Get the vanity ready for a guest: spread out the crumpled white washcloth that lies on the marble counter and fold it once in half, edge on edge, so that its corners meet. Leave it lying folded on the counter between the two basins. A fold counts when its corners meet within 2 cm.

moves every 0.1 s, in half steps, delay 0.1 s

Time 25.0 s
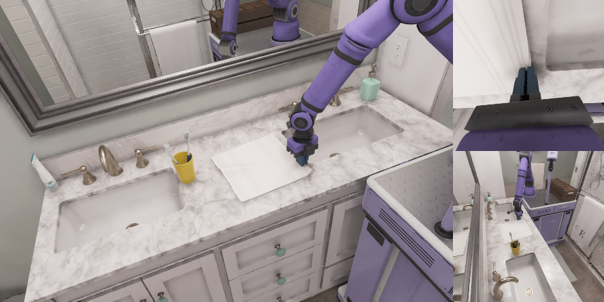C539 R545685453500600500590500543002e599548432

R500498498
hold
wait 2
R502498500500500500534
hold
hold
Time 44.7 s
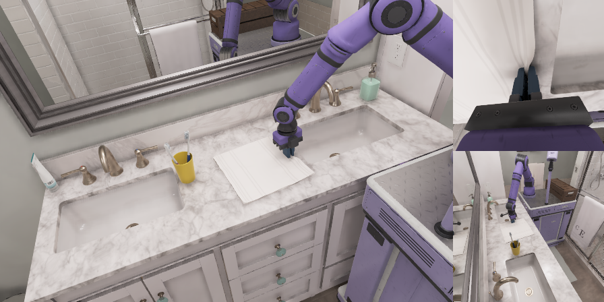C539 R535686469514599506591484539004e590559435

R488480492526500444500
R484480492526500444505
R474482488526500442500
R464484482524500448500
R450488476514500470500
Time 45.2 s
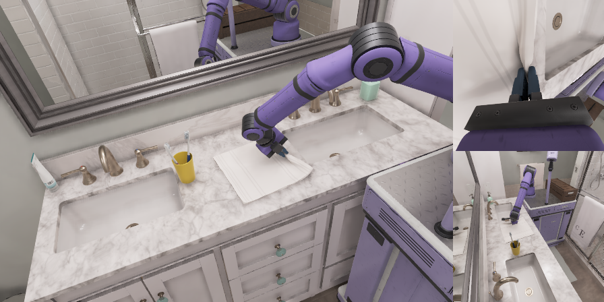C539 R529682466560575526569434530005e576582421

R440490472502500496500
R440488472490500524500
R444486472480498546500
R440480472476500556500
R432478468478500554500
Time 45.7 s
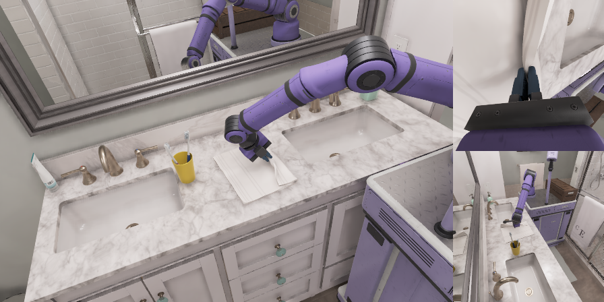C539 R512679458540590518582456536005e577580423

R418478462480500548500
R406482455482500540500
R408488457488500528500
R420496464494500518500
R444504474496500512500
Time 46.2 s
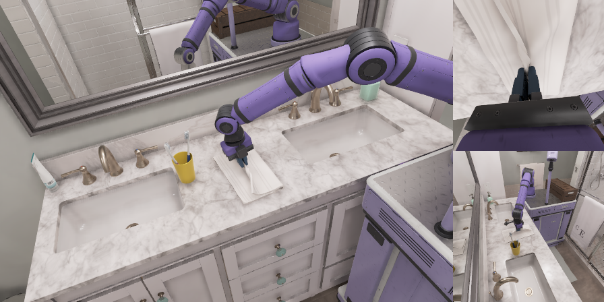C539 R488676448511599505591488540005e575582427

R468512482
R486508492
hold
hold
hold
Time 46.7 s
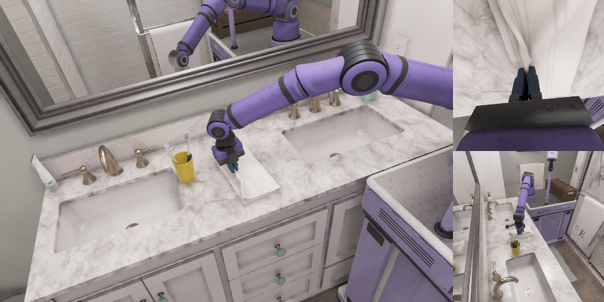C539 R483678446508600504591491540005e574587427

hold
hold
hold
R504496500
hold
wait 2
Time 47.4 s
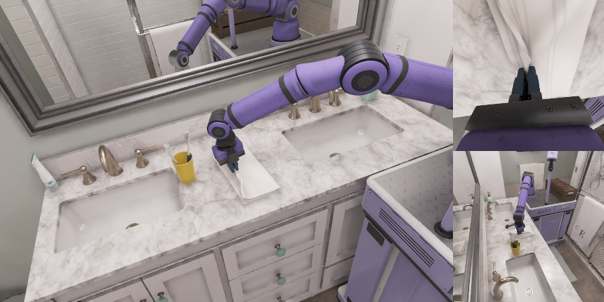C539 R484678446508600504591491540005e574587427

R494504496
R486512496498502502500
R488520498
R496522498
R502516496
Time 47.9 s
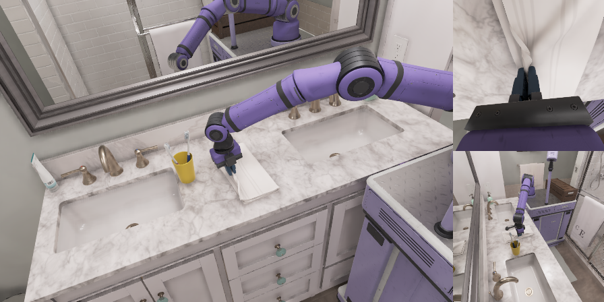C539 R481683446508600503592491539005e572592427

hold
hold
hold
R502496500500500500521
hold
hold
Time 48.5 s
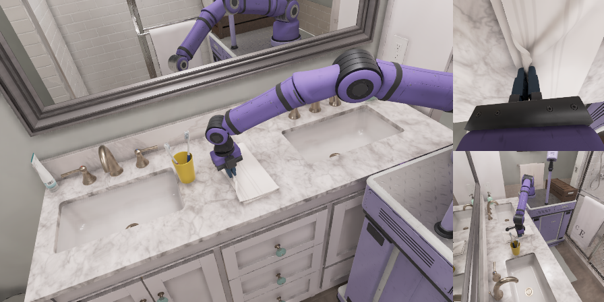C539 R481683446508600503592491539026e572593428

hold
R502494498
R504482498
R510466500
R528452504
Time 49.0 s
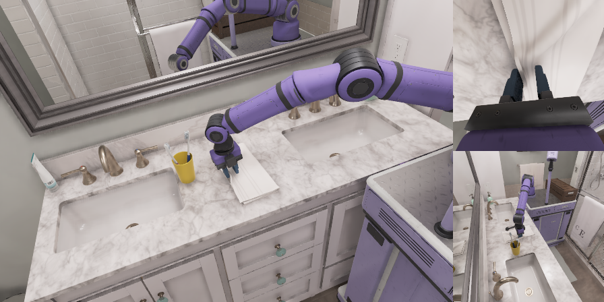C539 R482680446508600503592492539026e572590427

R552448510500500502500
R580450518500500504500
R604454525498500504500e562384498
R614456527498500504500
R618454529498500504500
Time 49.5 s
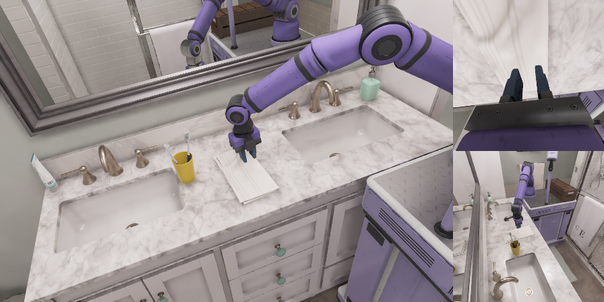C539 R504667452504600502592495539026e587562427

R616456527498500504500
R616456527498500504500
R600462523
R584468520500500502500
R562476514
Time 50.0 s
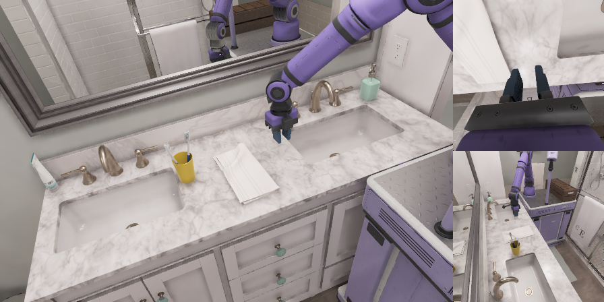C539 R532657459500600501592499539026e607540431

R540484508498500500500
R520492502
R508496500500500500500
hold
hold
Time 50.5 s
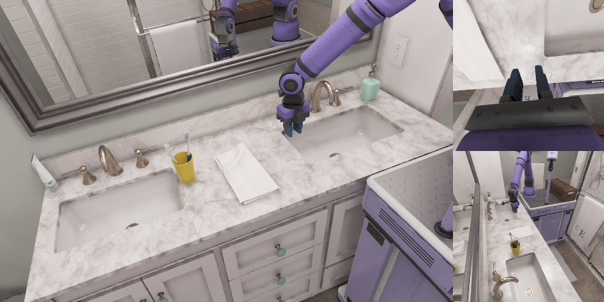C539 R538655460500600500592500539026e611537432

hold
hold
R500498498
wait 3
R488502500500490500506
R474506504500478500500
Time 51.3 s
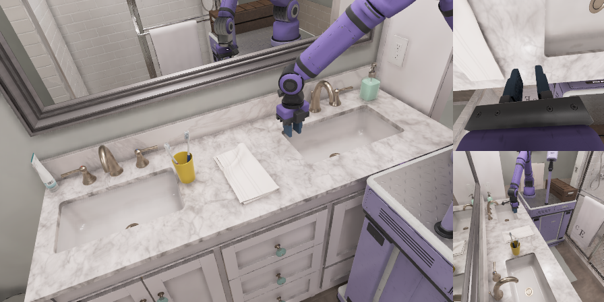C539 R536656460500600500591500542032e610538432

R456512512500466500500
R440514516498454502500
R430518518498446502500
R426518518498442502500
R424518518498442500500
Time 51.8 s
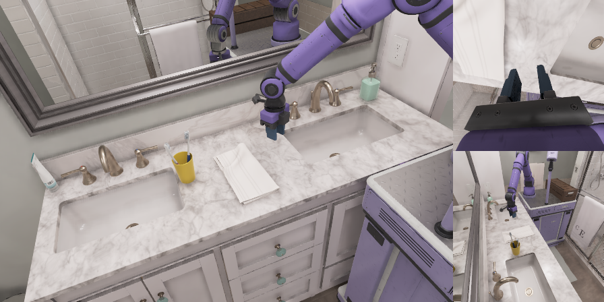C539 R519660465500600499564501577032e600548441

R424518520498442500500
R426518518498442502500
R424518518498442502500
R424518518498442502500
R424518520498442502500
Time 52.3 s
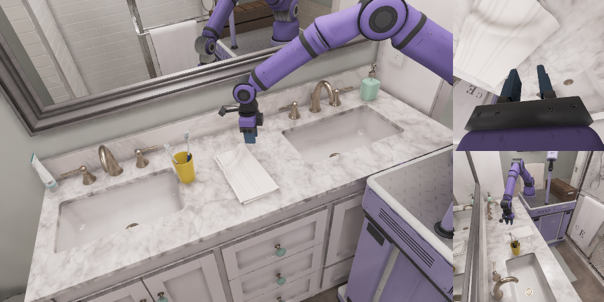C539 R498666470501600497512503599032e587567452

R426518520500442502500
R428522518500444502500
R436528516498450502500
R448534514498458502500
R468536506500474502500
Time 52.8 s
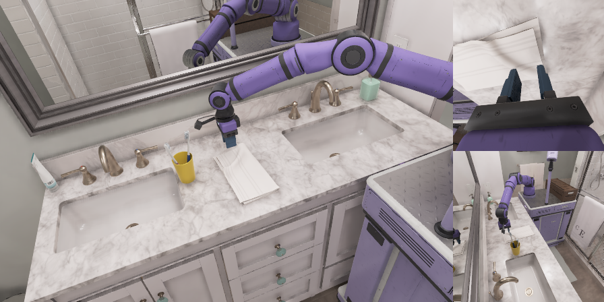C539 R479673476502600497463504593032e576594457

R488528500500490502500
R498514498
hold
hold
hold
hold
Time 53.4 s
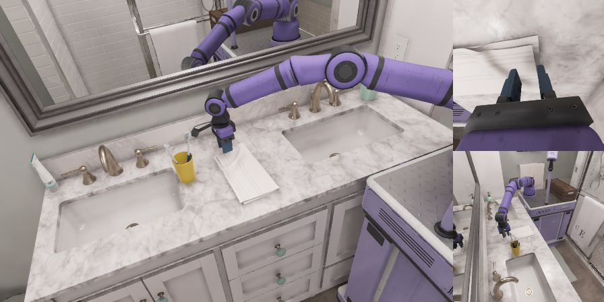C539 R477678476502600497459504591032e574599457

hold
R502496500
R504496500
R504496500
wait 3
R502506500
R502516500500498500500
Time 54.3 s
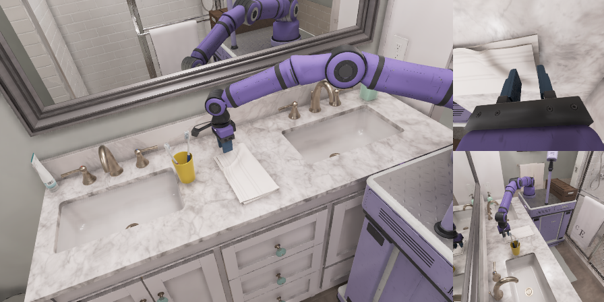C539 R477678476501600497459504591032e574600457

R502526500
R502528500
R502526500
R500520500
R502510500
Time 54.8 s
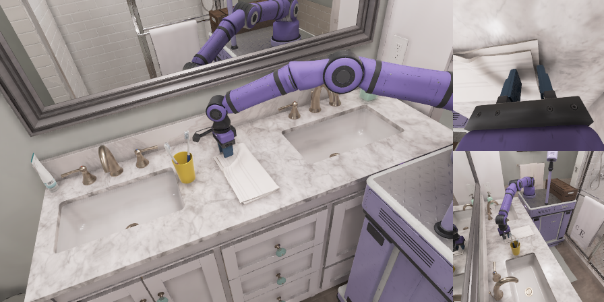C539 R477686476502600497458504591032e573605458

hold
R502496500
hold
R502498498500500500495
hold
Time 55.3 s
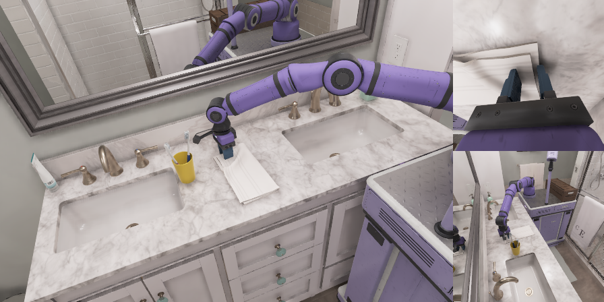C539 R477686476502600497458504591032e573605458

R502498500500500502495
hold
R502496500500500500495
R502498498
R502498498500500500495
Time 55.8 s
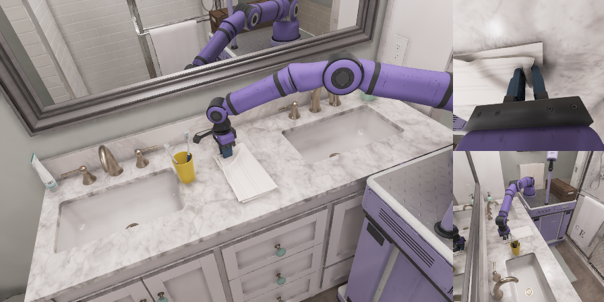C539 R477686477501600496458504591017e573605458

hold
R504498498502500500497
hold
R502496498500500500497
hold
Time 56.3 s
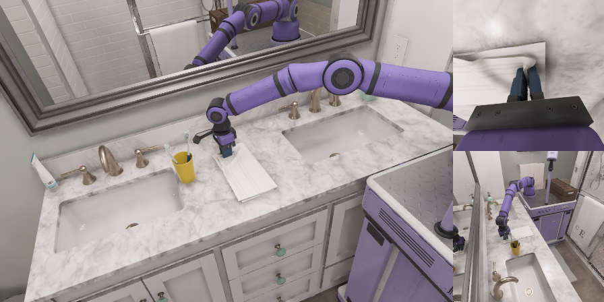C539 R477686476502600497458503591005e573605458

R502498500
hold
R502498500500500500497
hold
hold
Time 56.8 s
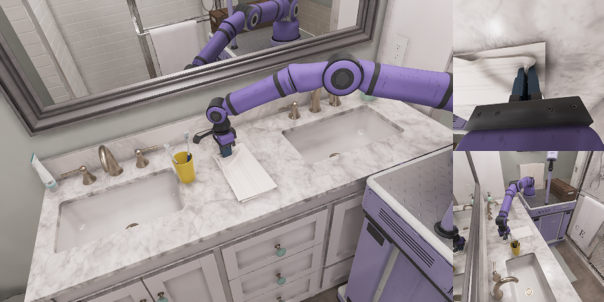C539 R477686477502600497458504591004e573605458

R498486502508500506505
R492478504516500508500
R484484506518502508500
R482496510516502508500
R488500506510500504500
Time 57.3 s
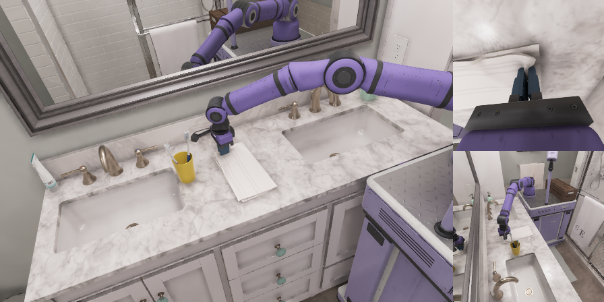C539 R473684478496600508459491591005e573603454

hold
hold
hold
R502498498500500502521
hold
hold
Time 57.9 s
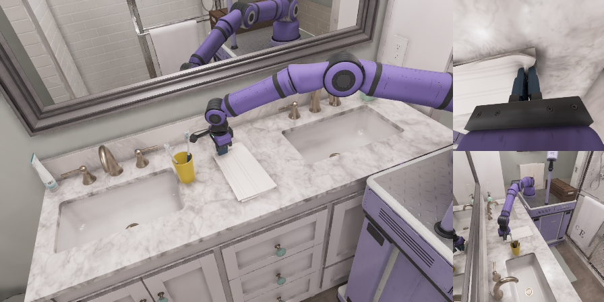C539 R473684478495599510459489591023e573603454

R504496500
R504490500
R504478500
R512464498
R528454496
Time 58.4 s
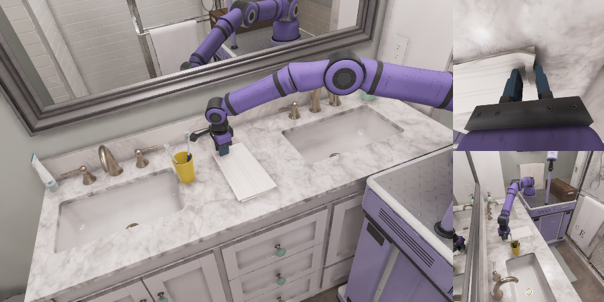C539 R473681479495599510459489591026e574599454

R552450494498500498500
R578454492496500498500
R596460493494500498500e554386504
R604460493494500498500
R606460491496500496500
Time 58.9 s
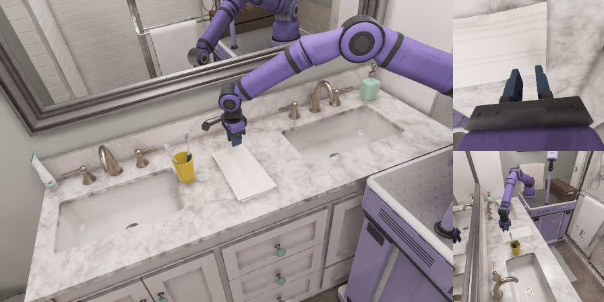C539 R495669477496600506459493591026e587570455

R606460491496500496500
R606460491494500498500
R604462493494500498500
R596464493496500496500
R582470492496500496500
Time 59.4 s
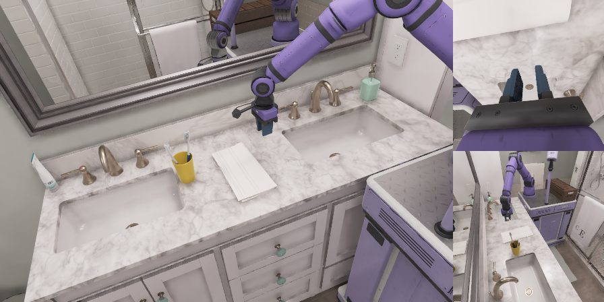C539 R523659475498600502459497591026e605547456

R562478494496500498500
R542484496
R524490498498500498500
R510494498
hold
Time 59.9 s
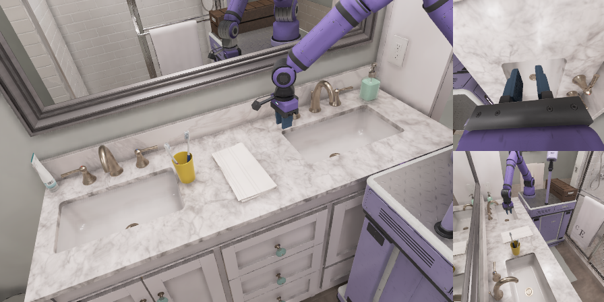C539 R533656474499600500459500591026e613541456

hold
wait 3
R500500498
hold
hold
hold
